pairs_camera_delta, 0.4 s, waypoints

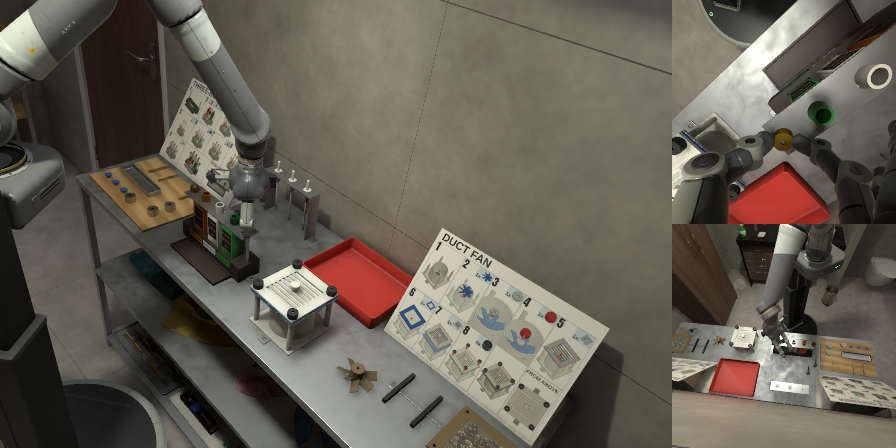R -226 2 1355, -13 81 57, -6 -58 81, 19, tips 0 -23 176, 30 119 162, 0 19 178, -30 119 162. Base. Camera 978, 13 -81 -57

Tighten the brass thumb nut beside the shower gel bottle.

position x=+1 y=+0 z=-1 rotation rx=-6.5 ry=+41.7 rz=+29.6 grip=-15 thumb thumb_x=+0 thumb_y=+9 thumb_z=-3 index index_x=+0 index_y=-13 index_z=+8 middle middle_x=+0 middle_y=-13 middle_z=-4 ring ring_x=+0 ring_y=-13 ring_z=+8 | base forward=+0 left=+0 turn_left=+0.0
